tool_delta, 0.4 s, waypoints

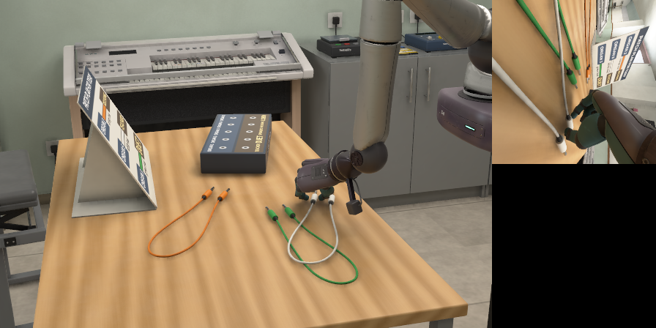R 141 601 1449, 9 68 73, -99 1 11, 10, tips 15 29 124, 15 65 125, 6 43 75, -10 40 66, -21 39 59. Base. Camera 615, -1 34 94, 100 3 0

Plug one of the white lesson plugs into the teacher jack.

R502500501500500500499t500501500i500501500m500500500r500500500l500500500 B500500500
